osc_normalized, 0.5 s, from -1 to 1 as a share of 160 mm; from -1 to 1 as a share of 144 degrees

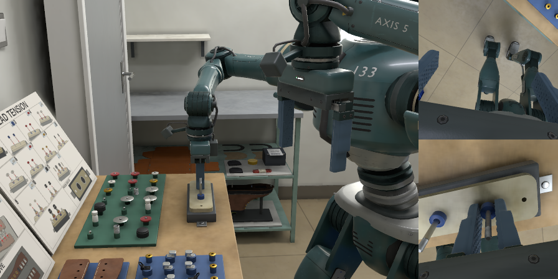R 302 -299 51, 0 0 -100, -40 -91 0, 17. L 359 211 300, 0 0 -100, 0 -100 0, 110. Base. Camera 772 729 518, -42 -86 -30, -90 44 -1

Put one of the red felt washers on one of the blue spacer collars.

[0.019, -0.010, 0.008, 0.000, 0.000, 0.000, 0.42, 0.000, 0.000, 0.000, 0.000, 0.000, 0.000, -1.00, 0.000, 0.000, 0.000]
